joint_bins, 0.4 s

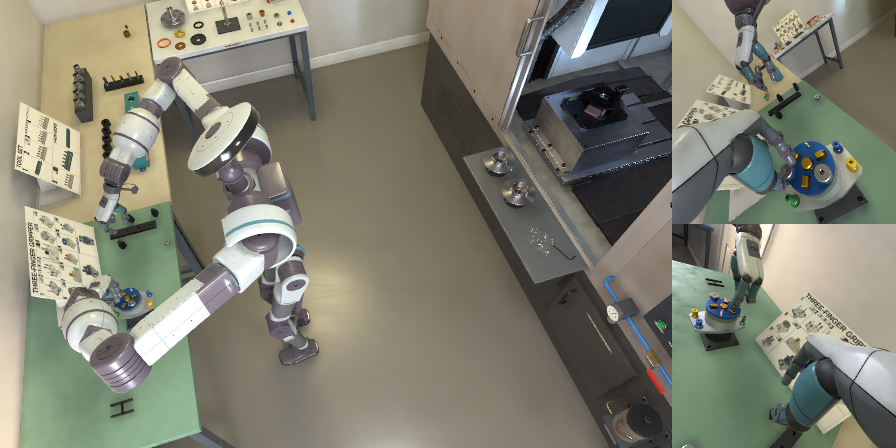R joints 91 74 -101 124 64 -43 25, 542 -268 191, -1 0 -100, 83 56 -1, 19, tips 22 30 153, 22 86 155, 9 54 92. L joints 107 37 -125 104 122 -29 -48, 586 29 157, 2 0 -100, -1 100 0, 0, tips 7 -43 154, 37 -69 155, 9 -56 86. Torso joints 569. Base. Camera -76 993 1805, -11 -52 -84, -96 28 -5

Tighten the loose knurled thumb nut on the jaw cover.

128 128 128 128 128 128 128 41 128 128 128 128 128 128 128 128 128 128 128 128 128 128 128 128 17 129 138 129 127 118 129 128 128 128 128 128 128 128
